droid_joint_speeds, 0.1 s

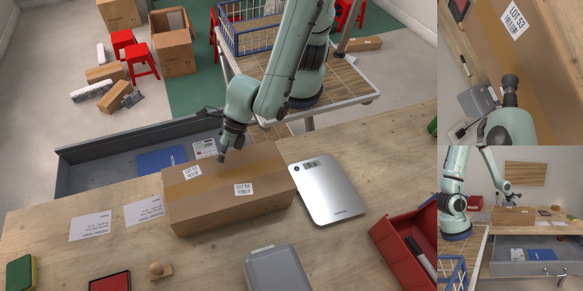R joints 31 17 -14 137 14 -10 -125, 531 -436 325, 35 -48 -80, -82 25 -51, 40. Camera 914 -502 926, -58 10 -81, 26 96 -7

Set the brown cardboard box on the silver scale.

[-0.31, 0.02, -0.12, -0.02, 0.17, 0.01, 0.00, 0.00]
